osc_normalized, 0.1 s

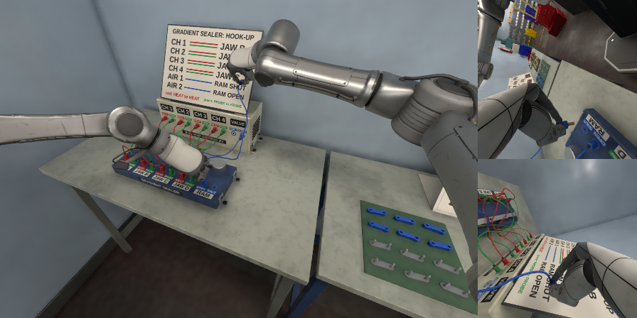R 839 -8 333, 63 -6 -78, 35 91 21, 1, tips 17 38 133, 19 61 136, 7 48 68, -11 47 60. L 550 115 171, 53 -17 -83, 46 88 12, 0, tips 17 -39 134, 17 -61 136, 7 -48 68, -11 -47 60. Base. Head 0 41. Camera 141 1 586, 75 0 -66, 0 -100 0

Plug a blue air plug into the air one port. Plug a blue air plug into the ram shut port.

[-0.038, 0.076, -0.117, -0.048, 0.009, -0.004, 1.00, 0.000, 0.000, 0.000, 0.000, 0.000, 0.000, 0.000, 0.000, 0.000, 0.000, 0.000, 0.000, -0.013, 0.016, -0.048, -0.055, -0.060, 0.015, 1.00, 0.000, 0.000, 0.000, 0.000, 0.000, 0.000, 0.000, 0.000, 0.000, 0.000, 0.000, 0.000, 0.000, 0.000, 0.000, 0.000, 0.000]
